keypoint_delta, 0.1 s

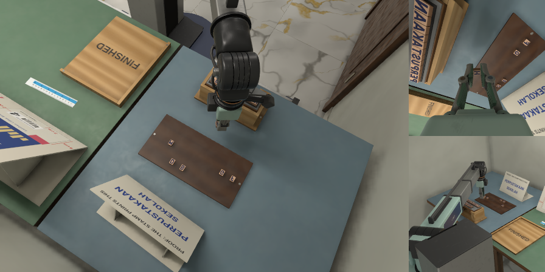R 93 645 302, 0 100 0, 4 0 -100, 15. Camera 743, 7 92 37, 100 -7 0

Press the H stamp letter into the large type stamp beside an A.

R543477547504500485496500515
